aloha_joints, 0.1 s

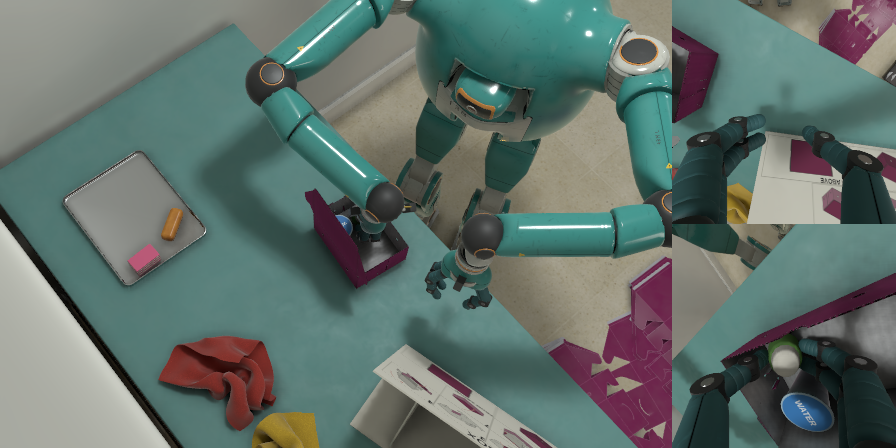R joints 95 48 -80 101 96 -96 42, 407 -135 40, -26 -22 -94, 79 51 -34, 31, tips 0 -24 145, 12 24 146, -12 24 147. L joints 110 52 -83 96 94 -81 -27, 527 95 134, 9 -1 -100, 7 100 0, 40, tips 0 29 145, 12 -28 147, -12 -28 146. Torso joints 436. Base. Camera 1135 68 1624, -39 -14 -91, -42 91 4
[1.927, 0.907, -1.448, 1.668, 1.645, -1.407, -0.467, 0.31, 0.000, 0.029, 0.145, 0.012, -0.028, 0.147, -0.012, -0.028, 0.146, 1.666, 0.832, -1.394, 1.771, 1.668, -1.680, 0.725, 0.24, 0.000, -0.024, 0.145, 0.012, 0.024, 0.146, -0.012, 0.024, 0.147, 0.436, 0.000, 0.000, 0.000]

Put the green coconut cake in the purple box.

[1.927, 0.907, -1.448, 1.668, 1.645, -1.407, -0.467, 0.31, 0.000, 0.029, 0.146, 0.012, -0.028, 0.147, -0.012, -0.028, 0.147, 1.651, 0.824, -1.402, 1.764, 1.649, -1.667, 0.722, 0.13, 0.000, -0.022, 0.145, 0.012, 0.023, 0.146, -0.012, 0.022, 0.147, 0.436, 0.000, 0.000, 0.000]
